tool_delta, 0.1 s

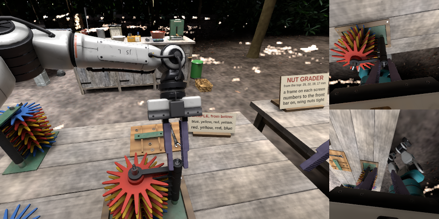R 300 267 166, -49 87 -9, 18 0 -98, 50. L 33 328 247, 8 86 -50, 99 0 16, 26. Base. Camera 531, 0 55 83, 100 0 0

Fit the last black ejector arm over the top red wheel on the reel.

R500500500 L500500500500500500514 B500500500
